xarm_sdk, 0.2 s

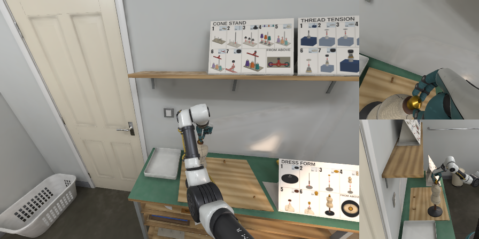R 614 -230 396, 0 0 -100, 81 -59 0, 18, tips 8 30 123, 25 64 125, 6 62 124, -10 43 56, -22 42 51. Base. Camera 83 -19 789, 88 -15 -44, -17 -99 0
arm.set_servo_cartesian([614.1, -229.8, 396.3, 179.8, -0.1, 54.0])
arm.set_gripper_position(159)
arm.move_thumb(8.0, 30.2, 123.4)
arm.move_index(24.9, 64.0, 124.9)
arm.move_middle(5.8, 62.5, 124.0)
arm.move_ring(-10.0, 43.3, 55.6)
arm.move_little(-22.0, 41.8, 50.7)
base.move(0.0, 0.0, 0.0)

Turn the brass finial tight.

arm.set_servo_cartesian([614.4, -228.8, 396.8, 179.9, -0.1, 54.0])
arm.set_gripper_position(197)
arm.move_thumb(9.0, 28.3, 123.4)
arm.move_index(25.2, 66.6, 125.0)
arm.move_middle(5.8, 64.7, 124.0)
arm.move_ring(-10.3, 42.7, 55.8)
arm.move_little(-21.4, 41.4, 51.1)
